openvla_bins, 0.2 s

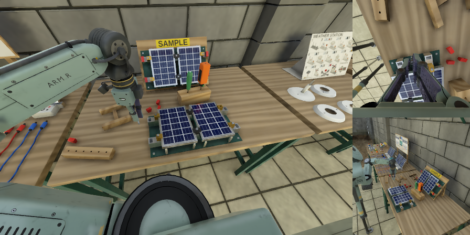R -158 -6 464, -1 66 75, 3 -75 66, 7. Base. Head -11 49. Camera 1340, 0 -66 -75

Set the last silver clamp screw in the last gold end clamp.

170 117 138 128 128 128 12 128 128 128 128 128
